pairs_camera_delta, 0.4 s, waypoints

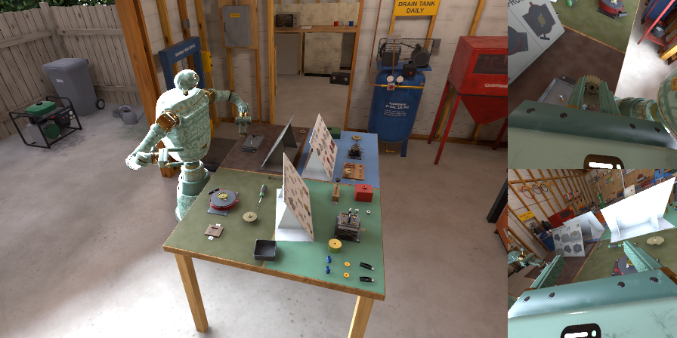R -402 -70 1684, 98 -8 16, 17 69 -70, 110. L -81 -272 2229, -3 93 -37, -100 0 8, 26. Base. Camera 1150, -5 -83 -56

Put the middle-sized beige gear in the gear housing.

R: position x=+0 y=+0 z=+0 | L: position x=+11 y=-39 z=+110 rotation rx=-0.2 ry=-6.9 rz=-4.6 grip=-13 | base forward=+0 left=+0 turn_left=+0.0
